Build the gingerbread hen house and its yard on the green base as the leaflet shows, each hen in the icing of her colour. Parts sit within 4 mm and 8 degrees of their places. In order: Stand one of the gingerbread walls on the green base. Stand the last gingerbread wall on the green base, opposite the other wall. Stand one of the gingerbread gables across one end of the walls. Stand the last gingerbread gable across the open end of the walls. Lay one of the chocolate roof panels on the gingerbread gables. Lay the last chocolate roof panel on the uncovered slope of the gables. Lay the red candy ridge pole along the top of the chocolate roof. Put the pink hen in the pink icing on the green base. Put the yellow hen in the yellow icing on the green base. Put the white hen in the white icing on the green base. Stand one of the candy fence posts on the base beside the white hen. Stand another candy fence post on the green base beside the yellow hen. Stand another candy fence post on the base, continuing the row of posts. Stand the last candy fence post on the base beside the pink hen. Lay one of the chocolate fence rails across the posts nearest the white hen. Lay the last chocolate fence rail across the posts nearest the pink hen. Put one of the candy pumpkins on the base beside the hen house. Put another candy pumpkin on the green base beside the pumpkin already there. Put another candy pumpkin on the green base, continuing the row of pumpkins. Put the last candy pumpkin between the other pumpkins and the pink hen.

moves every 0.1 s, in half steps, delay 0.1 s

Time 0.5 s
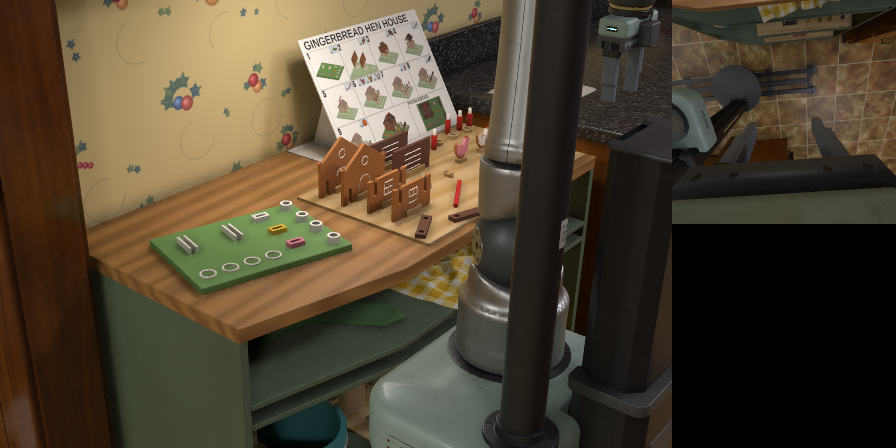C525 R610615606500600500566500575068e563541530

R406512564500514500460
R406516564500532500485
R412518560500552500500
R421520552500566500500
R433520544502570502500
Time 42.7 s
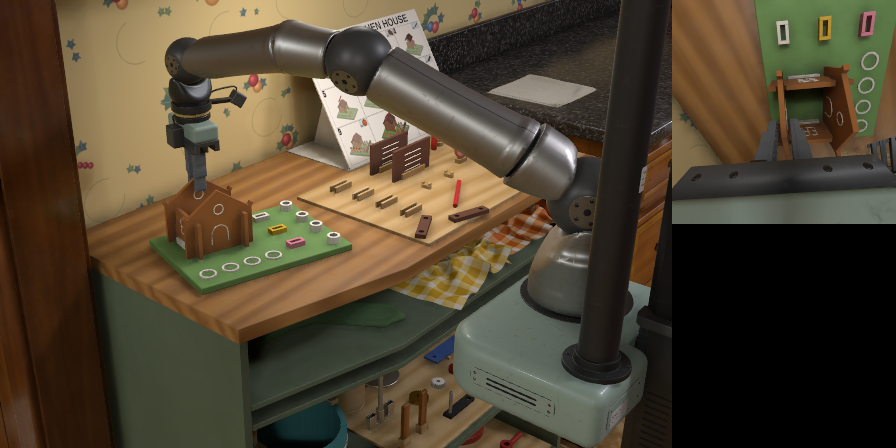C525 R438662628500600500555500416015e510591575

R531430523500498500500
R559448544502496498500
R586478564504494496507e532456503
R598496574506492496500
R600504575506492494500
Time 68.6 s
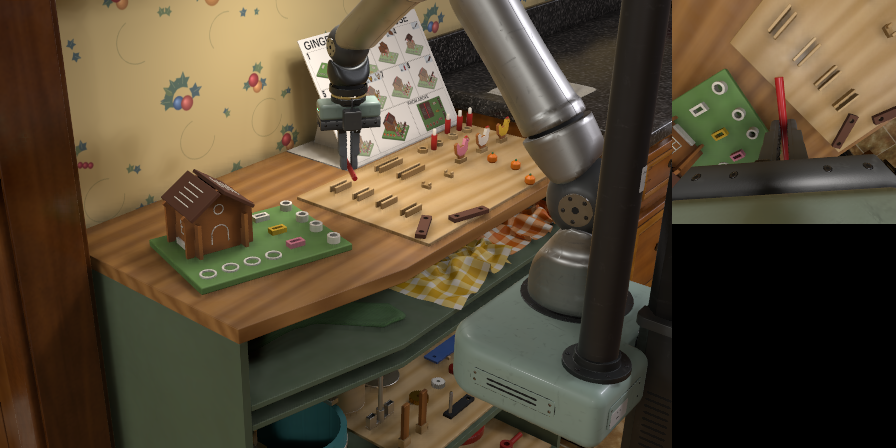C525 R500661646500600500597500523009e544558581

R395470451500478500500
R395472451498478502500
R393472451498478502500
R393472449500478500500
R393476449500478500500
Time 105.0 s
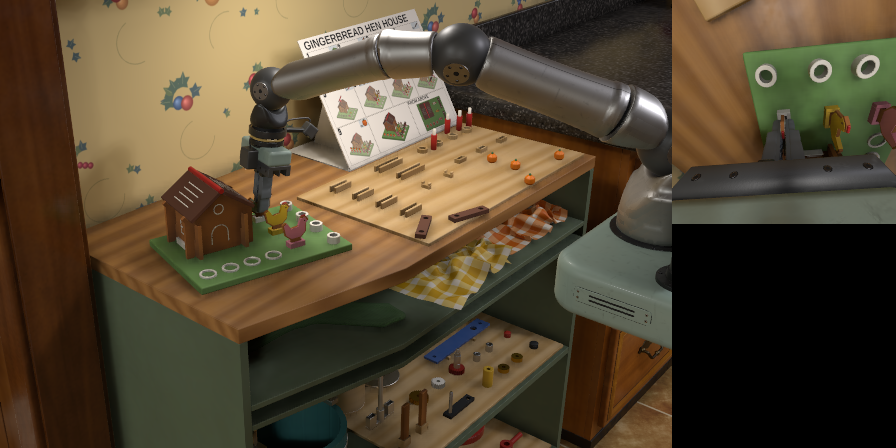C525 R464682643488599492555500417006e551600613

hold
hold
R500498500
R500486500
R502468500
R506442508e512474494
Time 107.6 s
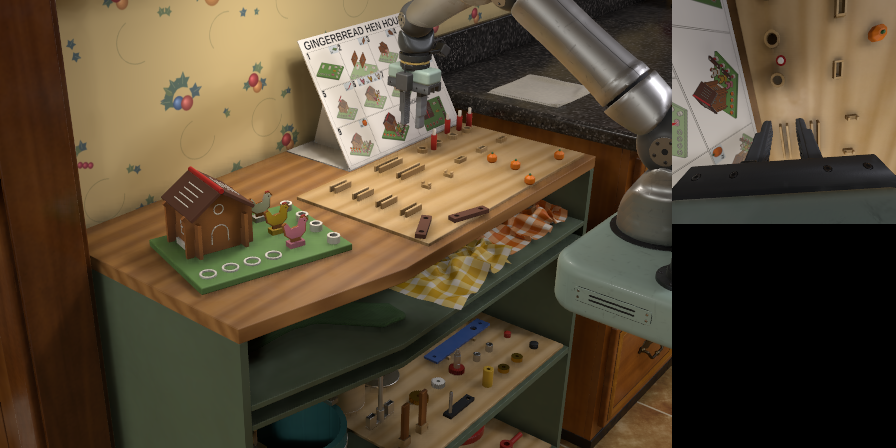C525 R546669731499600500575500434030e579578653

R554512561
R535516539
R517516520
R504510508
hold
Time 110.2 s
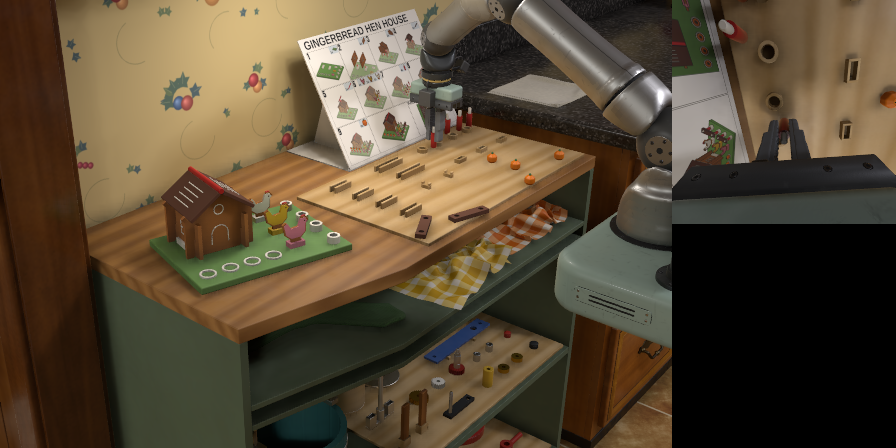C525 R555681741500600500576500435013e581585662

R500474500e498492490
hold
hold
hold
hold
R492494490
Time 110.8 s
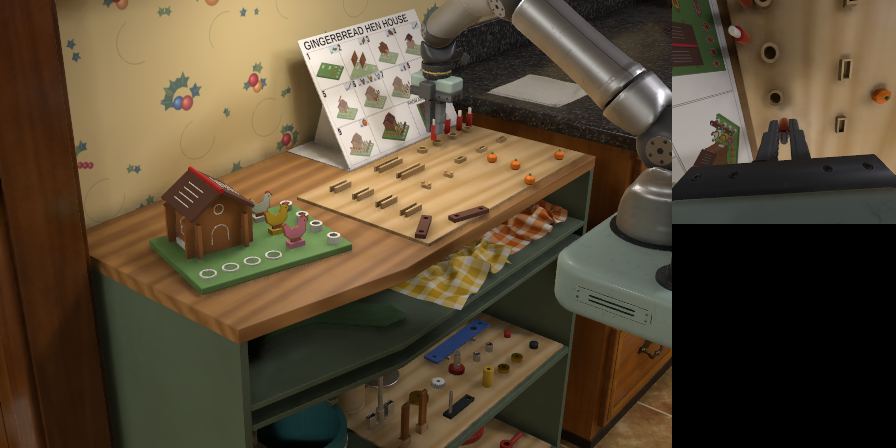C525 R555678741500600500576500435013e581585661

R479488477
R459486455
R442490437
R430492422
R424494416
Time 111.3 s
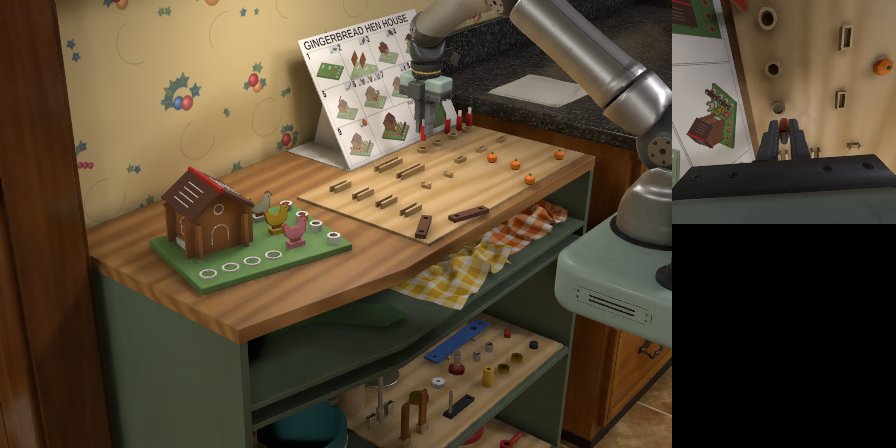C525 R545675729500600500576500435013e576580651

R422496414
R422498414
R422498414
R420498414
R420498412
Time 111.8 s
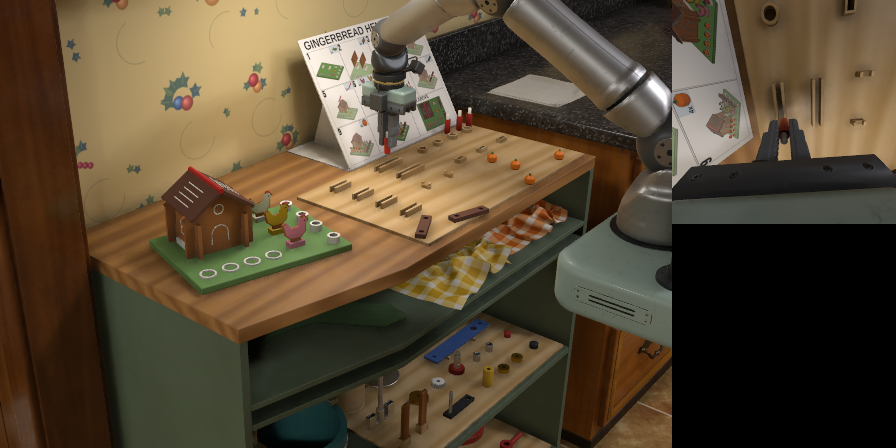C525 R523675705500600500576500435013e569578636

R422498414500502500500
R422498414
R422500412e473518451
R422500412e473522453
R422500414e475526459
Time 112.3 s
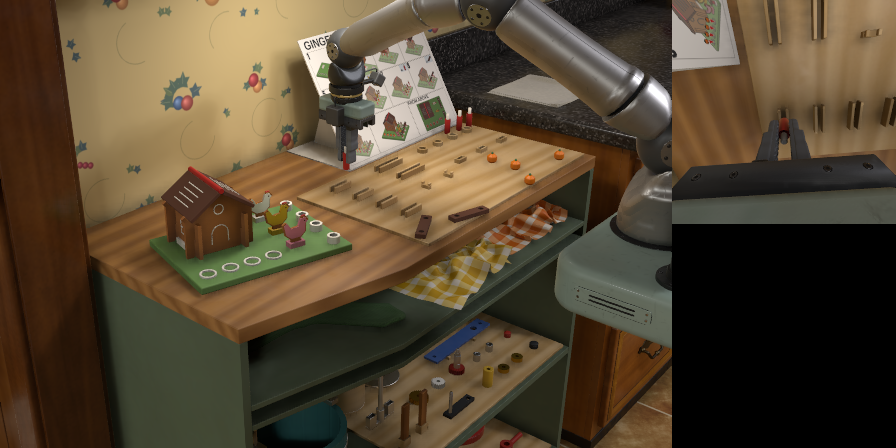C525 R501674681500600500575500434013e562582623

R422502418e473530465
R422504418e473536469
R432506428e477536473
R446510439
R467512461
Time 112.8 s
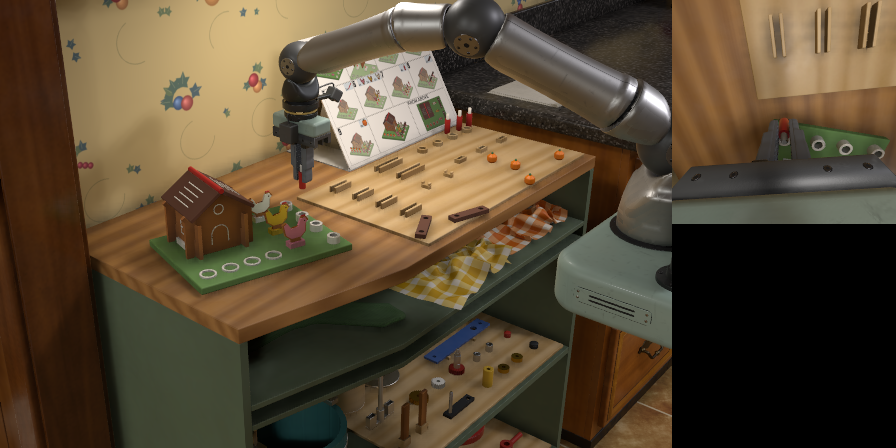C525 R481675659501600501575500434013e555592615

R481512478
R492506490
hold
hold
hold
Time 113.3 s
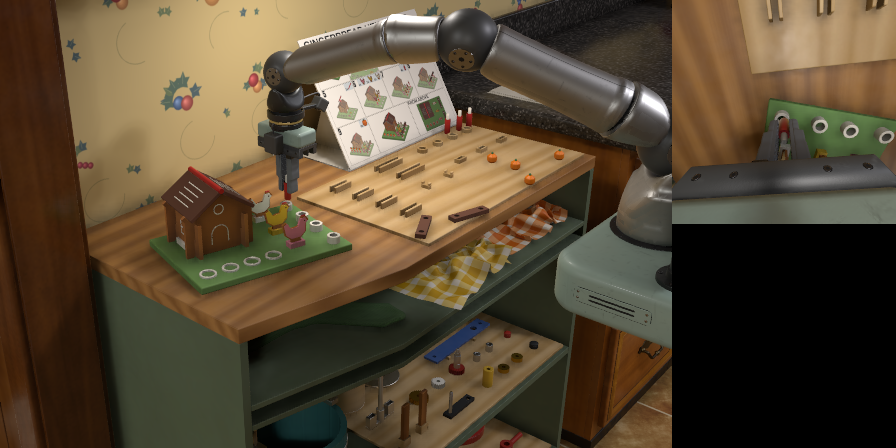C525 R477677655500600500575500434013e554594614

hold
R496504502
R492506502
R494508500
R498508500
R500510500
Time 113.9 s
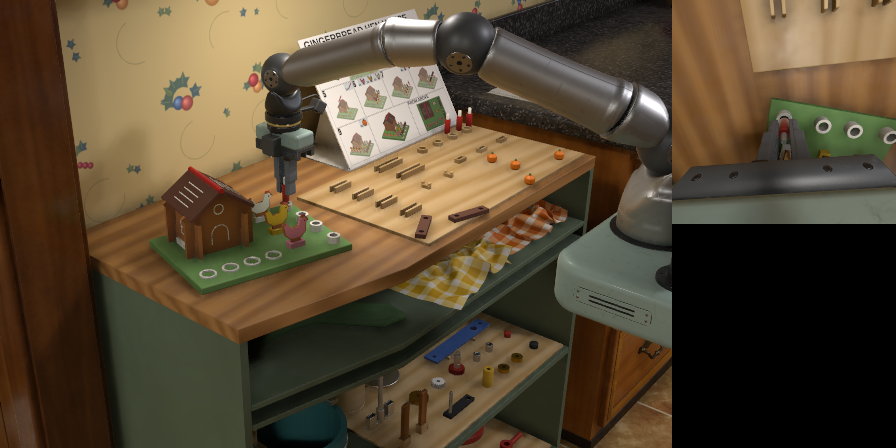C525 R476679655500600500575500434013e553596614

R500510500
R500506500
hold
hold
R500504500
R500510500
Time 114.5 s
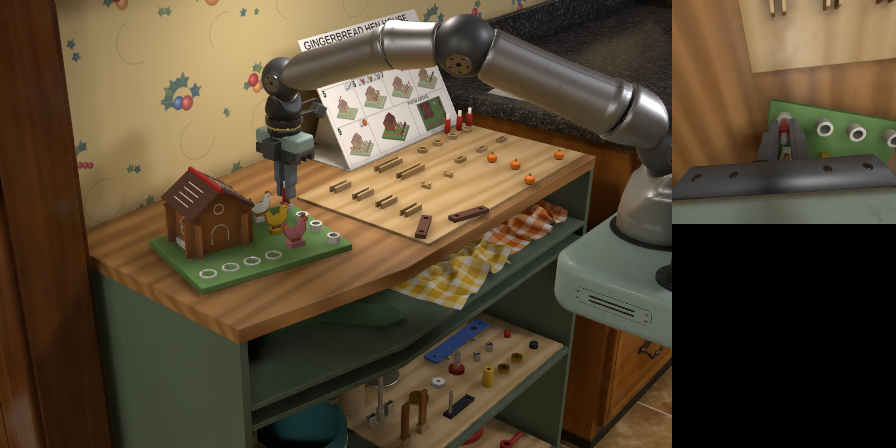C525 R476680655500600500575500434013e553596614

R500512500
R500510502
R500506500
R500504500500502500510
hold
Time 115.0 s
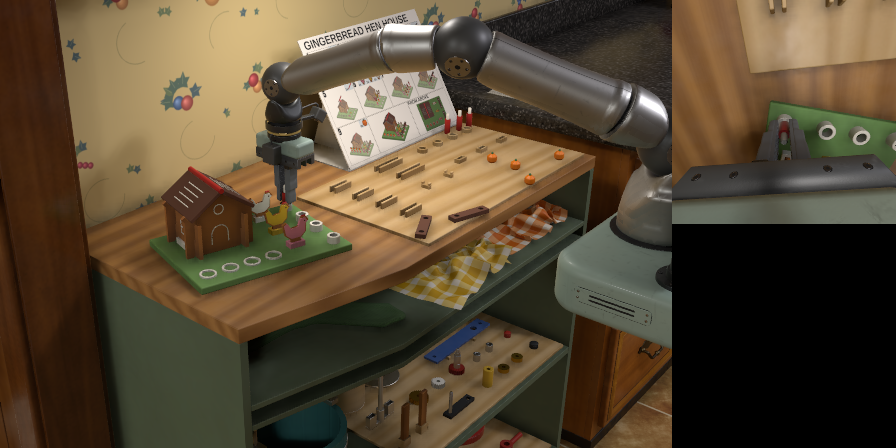C525 R476683655500600500575500434013e552597614

hold
hold
R500498500
R500484500
R502466504
R512444516
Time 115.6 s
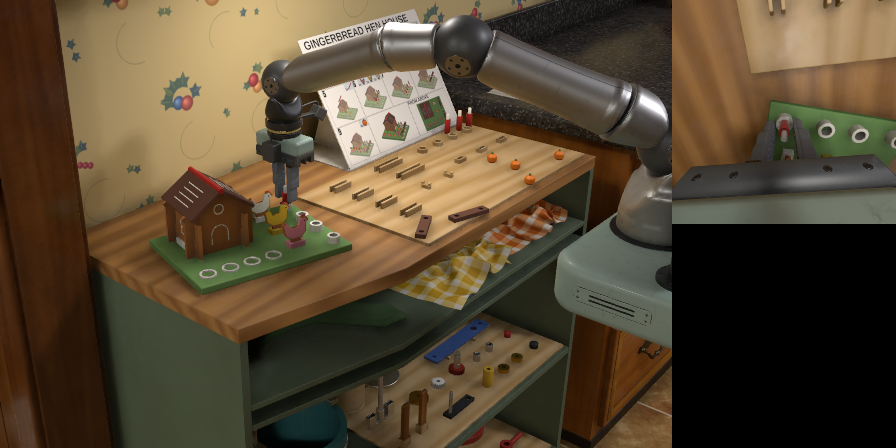C525 R476679655500600500575500433023e553596615

R527432535500498500500
R550444563502496500500
R568468586504496498507
R578486596504494498500
R581494598504492498500
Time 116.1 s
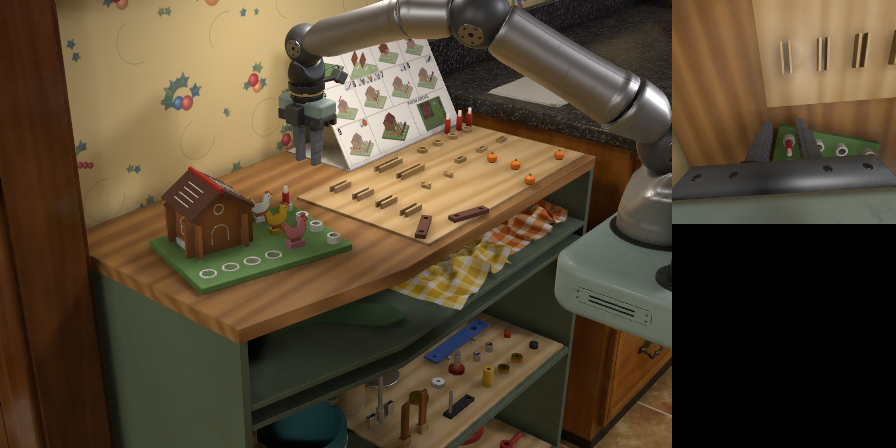C525 R491667674501600502577501436030e561583621

R581498600506492496500
R579500600506492496500
R579502598506492496500e517492538
R579502598506492496500e517494540
R579502598506492496500e519496546
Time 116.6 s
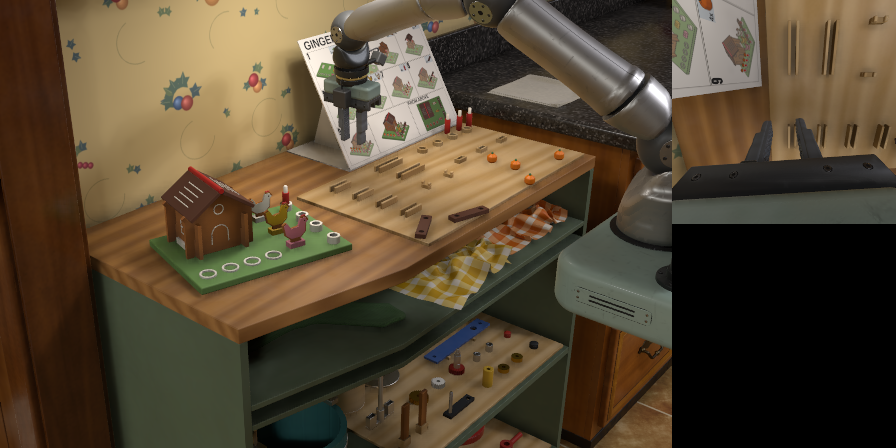C525 R513667701504600508582501443030e567579632

R581502600506494496500e519500550
R579502598504492496500e519504550
R579504598504492498500
R579504600506492498500
R579502598506492496500
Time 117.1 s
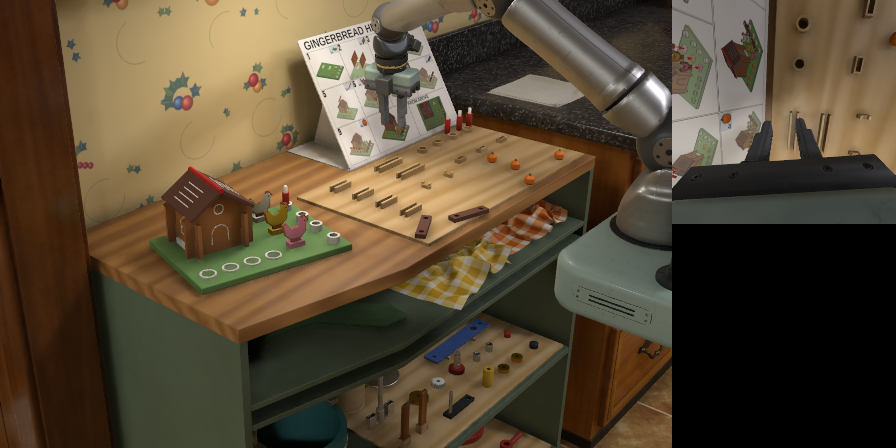C525 R535668729506599513586501449030e573580647

R579502598506492496500
R579504600506494496500
R577506600506494496500
R574508596506492496500
R566510582
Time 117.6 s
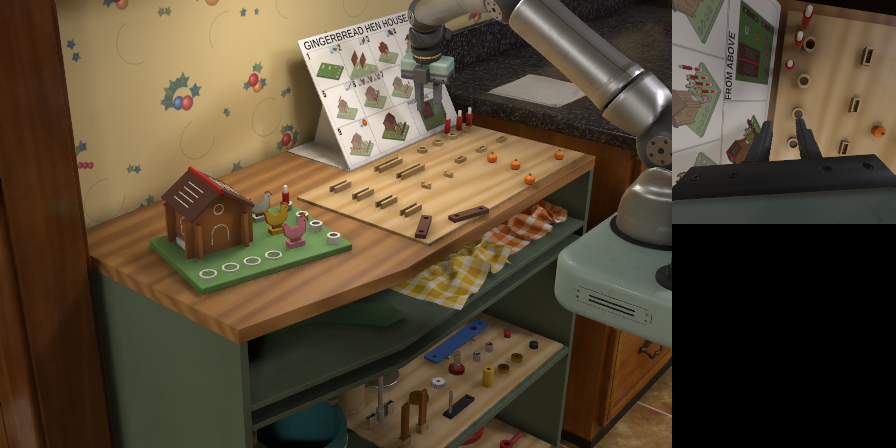C525 R557669757509598518590500455030e581587664

R554512565502498500500
R537512543502498500500
R521512523
R508508510
hold
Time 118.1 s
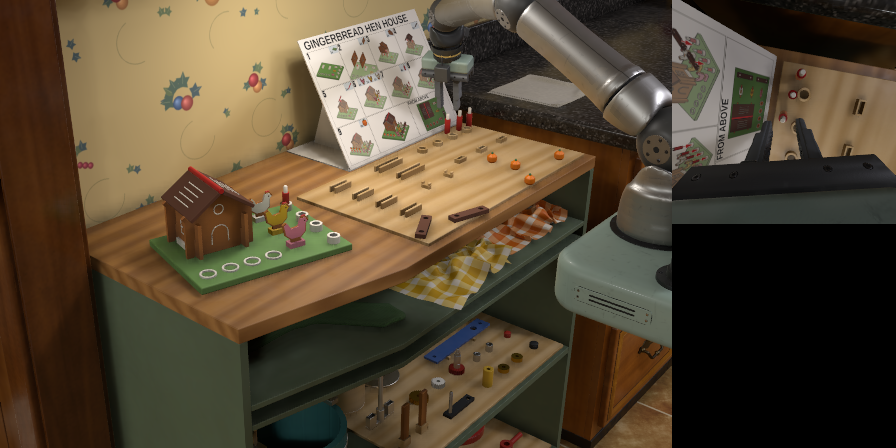C525 R566672767509598519590500457030e586593672

hold
hold
R498506502
R498514506
R498526504
R498534502
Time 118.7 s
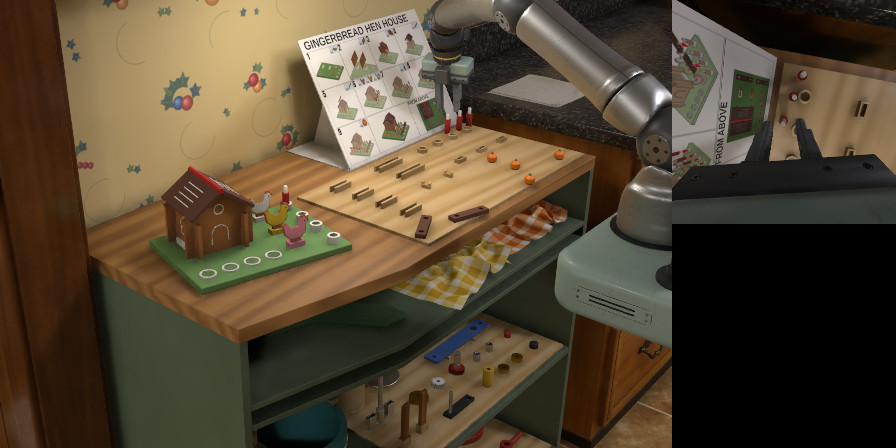C525 R566674768509598519590500457030e586595673

R498538500
R500536500
R500526498
R500516500
R500508500
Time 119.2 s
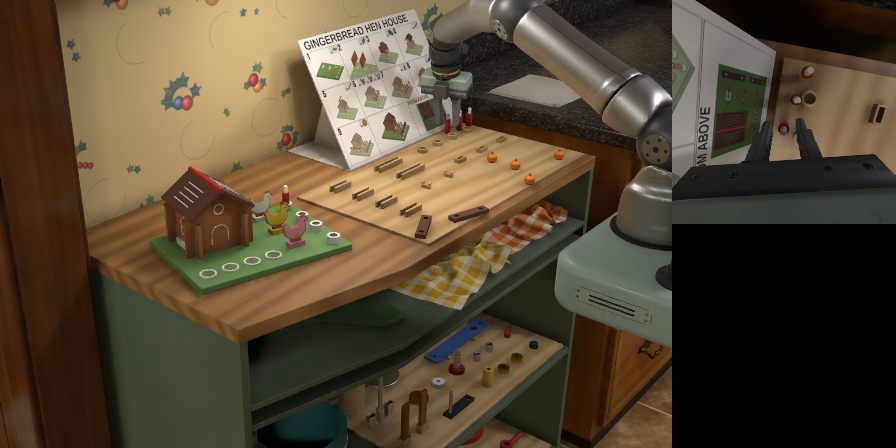C525 R566683768509598519590500457030e585598674

hold
hold
R500498500500500500478
hold
R500500500
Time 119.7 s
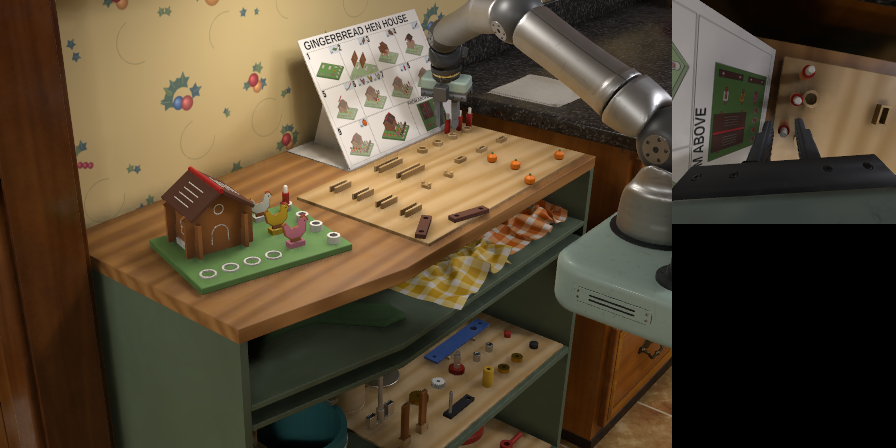C525 R566684768509598519590500457013e585598674

hold
R500498500
R500490500
R500482500
R500474500
R500472500
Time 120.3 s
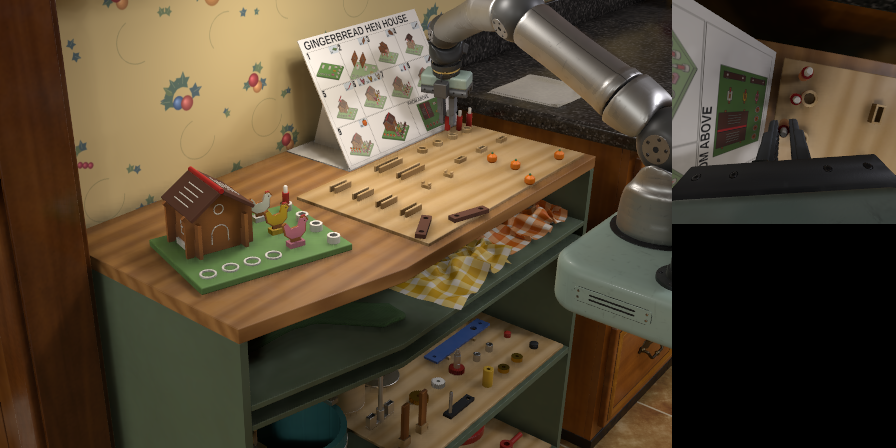C525 R566680768509598519590500457013e585596674

R500482500
hold
hold
R492494488
R481488472
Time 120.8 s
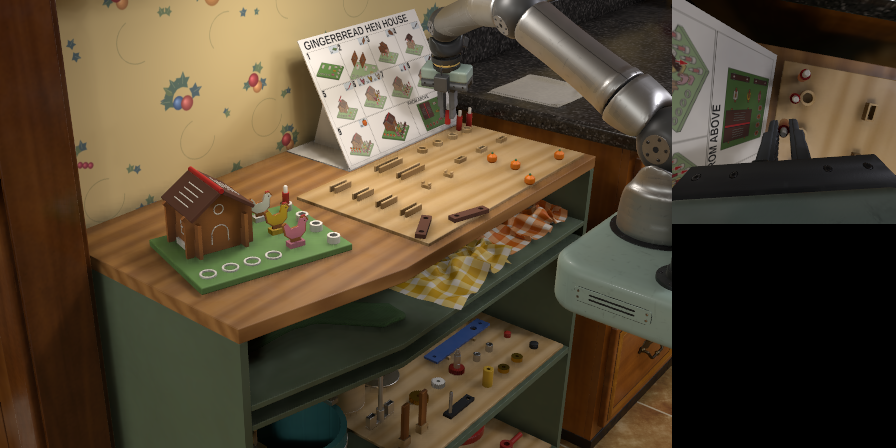C525 R565677767509598519590500457013e585595673

R465486447
R452490425500498500500
R440492408500496498500e462460429
R435494400498494498500e462464425
R433496398498494500500
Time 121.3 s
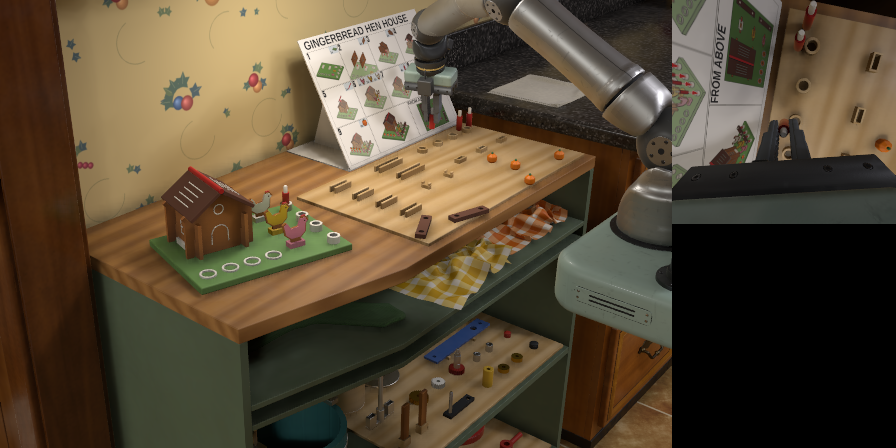C525 R551675746509598519591500459013e577584656

R433496398500494500500
R433498398500492500500
R431500398498492500500
R433498398498494500500
R433498398500494500500
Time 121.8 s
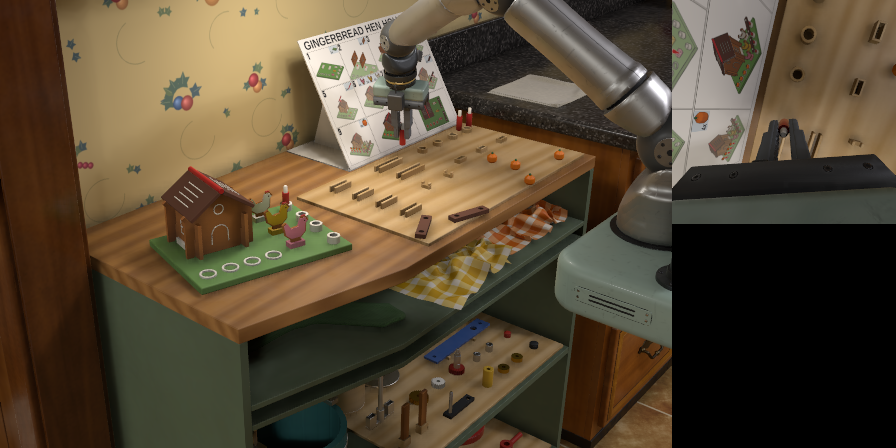C525 R532674717507598519594500466013e571576637

R433498398500494500500
R431500398500494500500
R433500398500494498500
R433498400498494498500
R431498400498492500500
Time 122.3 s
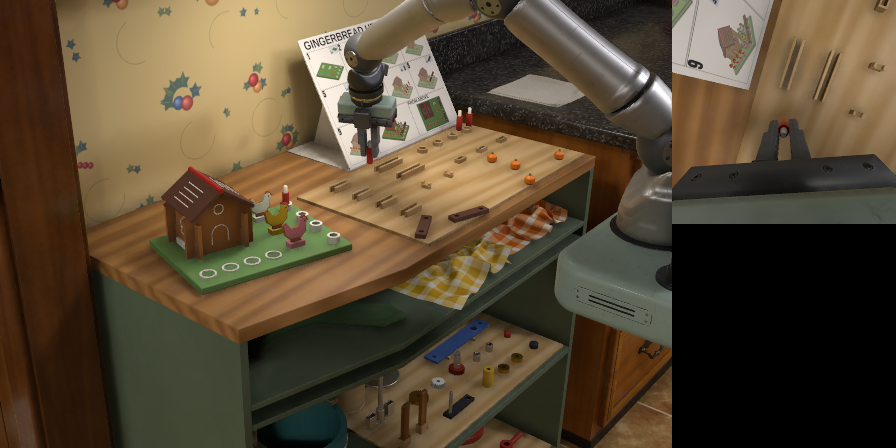C525 R513674689506598520596500471013e566575620

R433500398500492500500
R433500396500494500500e484514440
R433500398500494500500e483518442
R433502400500494500500
R435504402500494502500
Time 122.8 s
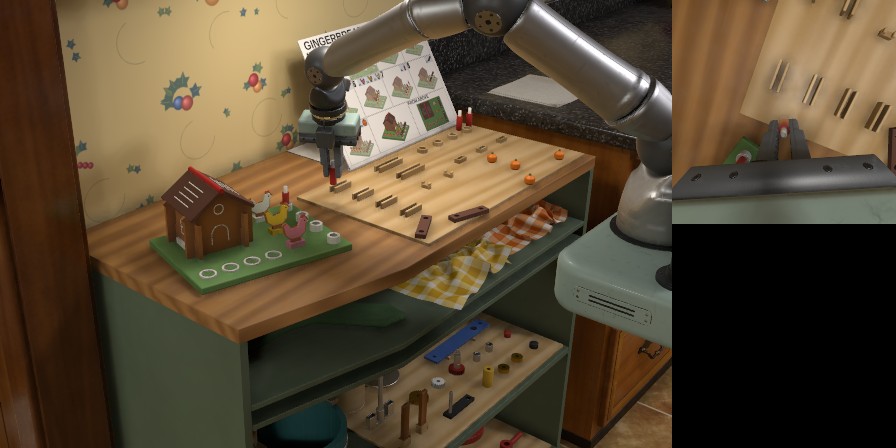C525 R495673660505598520597499477013e562579604

R444508413
R456510429500496500500
R471514453
R481512474
R492508490
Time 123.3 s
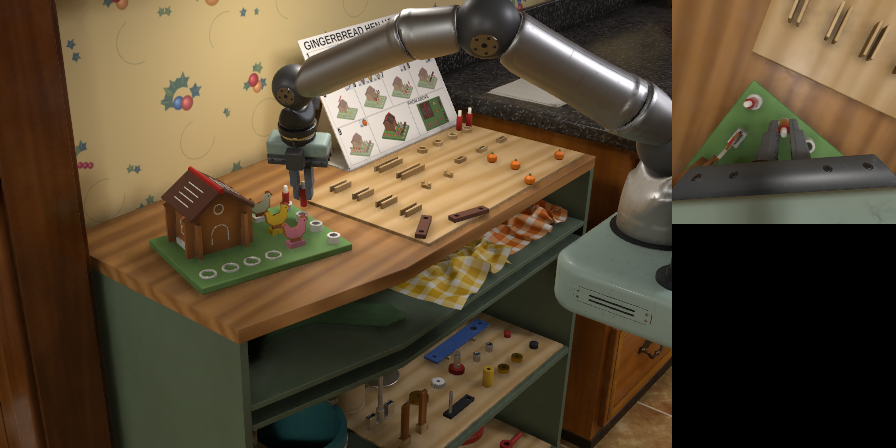C525 R484676643504598521598500480013e558585598

hold
hold
hold
R500502496
R500504492
R500506494
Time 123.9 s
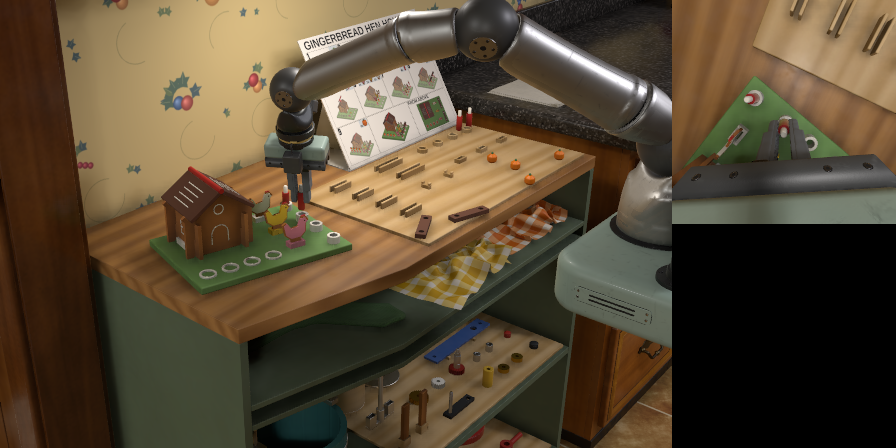C525 R484677642504598521598500480013e558585597

R500508498
R500510500
R500510500
hold
R500504500
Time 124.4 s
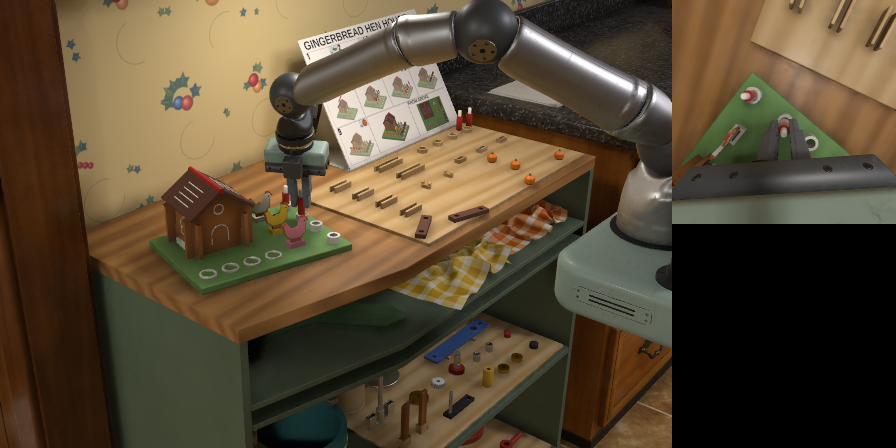C525 R484679642504598521598500480013e558586597

R500502500
hold
hold
R500504500
R498508500
R498512500
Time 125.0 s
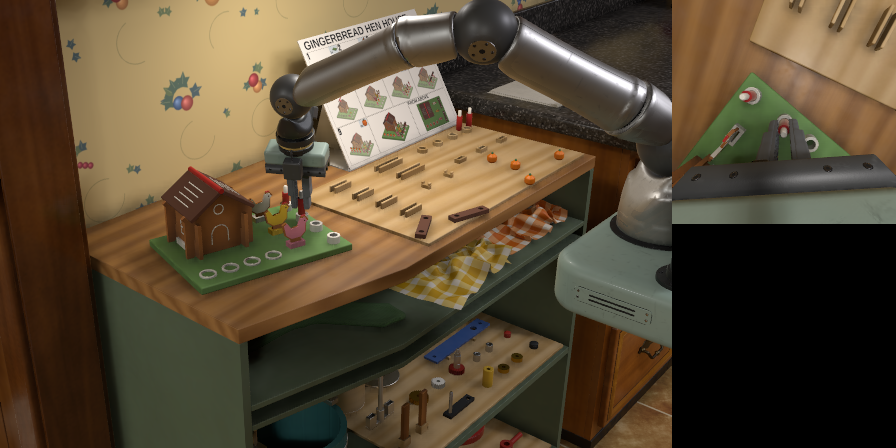C525 R484680642504598521598500480013e557587597

R498510500
R498506500
R498504500500500500510
hold
hold
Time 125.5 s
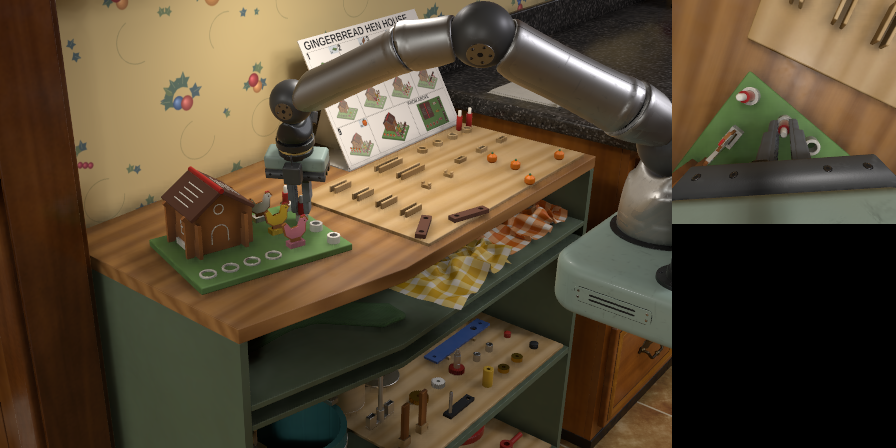C525 R484682642505598521598499480023e557588597

hold
R500498500
R500486500
R502468504
R510446514
